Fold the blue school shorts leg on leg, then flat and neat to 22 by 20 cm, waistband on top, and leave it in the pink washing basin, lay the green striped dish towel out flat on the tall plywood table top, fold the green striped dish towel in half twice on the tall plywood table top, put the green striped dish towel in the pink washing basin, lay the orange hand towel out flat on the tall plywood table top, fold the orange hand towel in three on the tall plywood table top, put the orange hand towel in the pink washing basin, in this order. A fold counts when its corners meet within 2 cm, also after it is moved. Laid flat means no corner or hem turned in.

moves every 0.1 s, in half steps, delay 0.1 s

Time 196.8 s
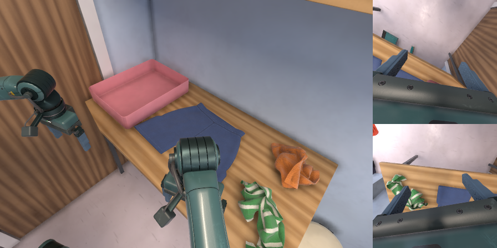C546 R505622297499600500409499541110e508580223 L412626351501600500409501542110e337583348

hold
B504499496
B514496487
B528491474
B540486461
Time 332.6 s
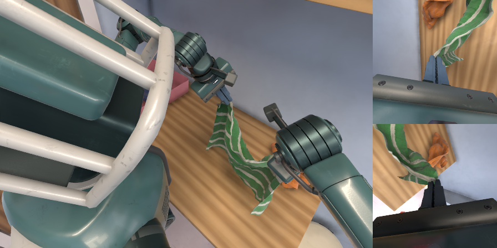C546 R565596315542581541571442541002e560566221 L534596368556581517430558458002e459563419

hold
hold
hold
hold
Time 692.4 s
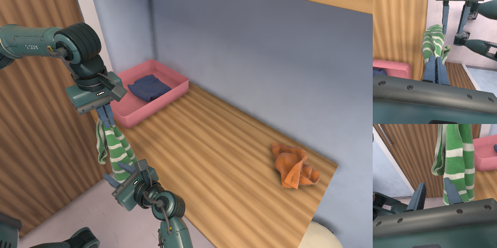C546 R449629327423525558560500580040e509617222 L451596342500600500425500434003e382557369

R488500500500506500497
R486502501498508499500
R485504502498510499500
R481504505498510499500
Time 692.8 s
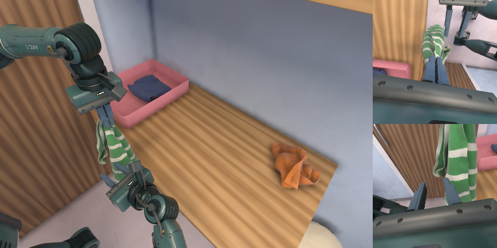C546 R446629327426526562565500576037e509616221 L451596342500600500425500434003e382557369

R480502507498512499497
R480502509498512499500e509470512
R482504510498510499500e508474514
R484504511
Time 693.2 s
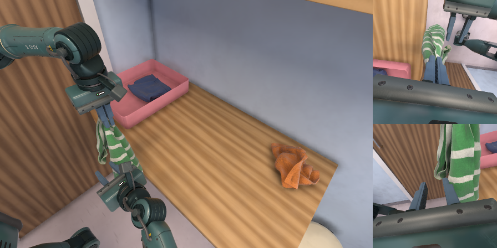C546 R442630329432527568570500571034e511611224 L451596342500600500425500434003e382557369

R486504512
R486504515
R485506514
R485506514
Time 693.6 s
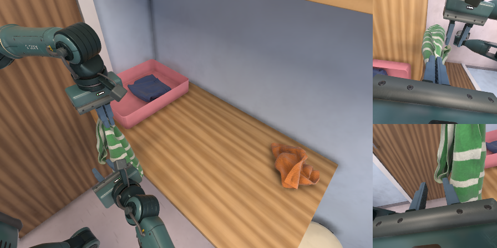C546 R439631332432527568571500571034e511611228 L451596342500600500425500434003e382557369

R488506512
R489504510
R492504509
R493504508
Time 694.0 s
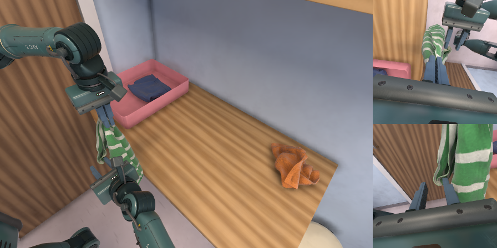C546 R437632334432527568571500571034e511611232 L451596342500600500425500434003e382557369

hold
R499500502
hold
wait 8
R501500503500500500496
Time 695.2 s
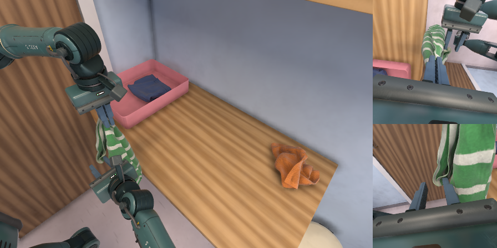C546 R436632335432527568571500571034e510611233 L451596342500600500425500434003e382557369

R501502505500500500492
R501502505
R502500504500500500496
R502500504
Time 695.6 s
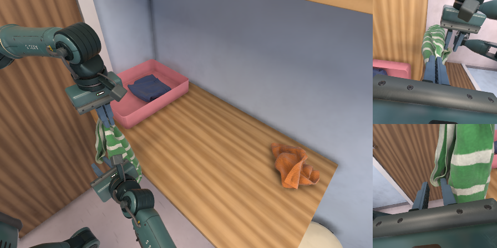C546 R437633336432527568571500571022e510611233 L451596342500600500425500434003e382557369

R501500505500500500496
hold
R502500504500500500493
R502500504
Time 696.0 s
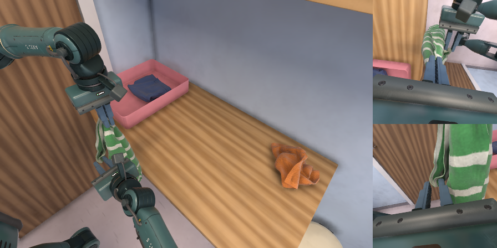C546 R437633337432527568571500571013e510612234 L451596342500600500425500434003e382557369

R501500505500500500503
hold
hold
hold
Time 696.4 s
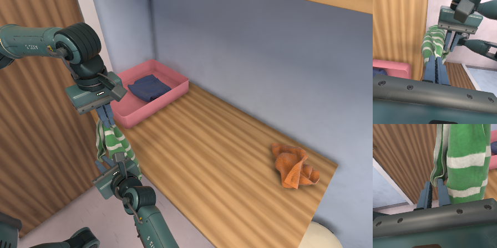C546 R437633338432527568571500571014e510612234 L451596342500600500425500434003e382557369

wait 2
R501500503500502500495
R502502504
R501502505500500500500
R501502505500498500495
R501500505
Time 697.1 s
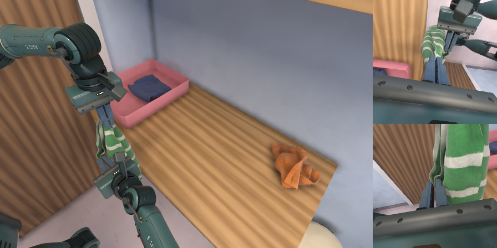C546 R437633338432527568571500570003e510612235 L451596342500600500425500434003e382557369

R501500505
hold
hold
hold
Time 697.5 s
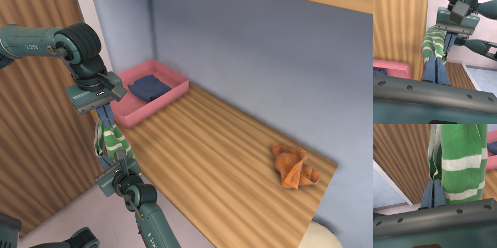C546 R438633339432527568571500571002e510613235 L451596342500600500425500434003e382557369

hold
hold
hold
hold
